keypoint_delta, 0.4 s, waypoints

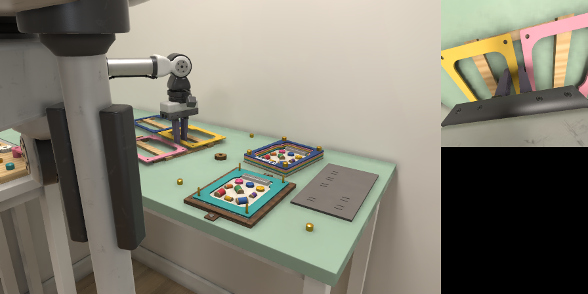R -121 346 1009, 0 100 -1, -72 0 -69, 17. Base. Camera 371, 0 35 94, 100 -1 0

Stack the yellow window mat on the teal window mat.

R517466451498499490502499511 B500500500
